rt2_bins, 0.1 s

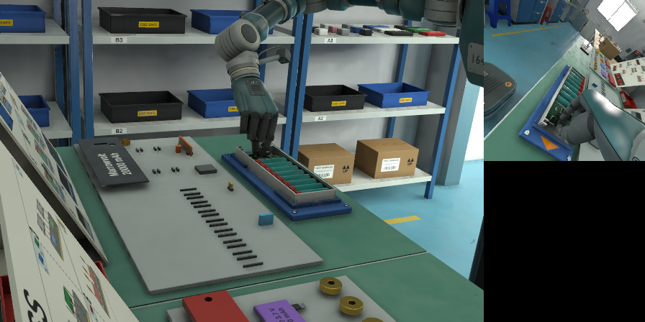R 458 -205 38, 1 1 -100, -1 100 1, 2, tips 15 35 124, 16 58 125, 7 45 62, -10 43 56, -22 42 51. Base. Camera 987 770 419, -42 -84 -35, -90 42 7

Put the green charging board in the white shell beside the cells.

0 128 128 130 128 128 128 255 129 127 128 128 129 129 128 128 128 128 128 128 128 128 128 128 128 128
